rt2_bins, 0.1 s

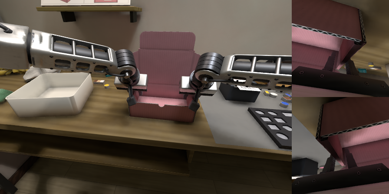R 592 -147 48, 61 -5 -79, 8 100 0, 30. L 611 75 48, 61 -5 -79, 9 100 0, 30. Base. Head 3 32. Camera 130 5 330, 84 5 -53, 6 -100 0

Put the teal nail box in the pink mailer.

0 122 127 141 128 129 127 186 122 130 141 128 128 129 186 128 128 128 128 128
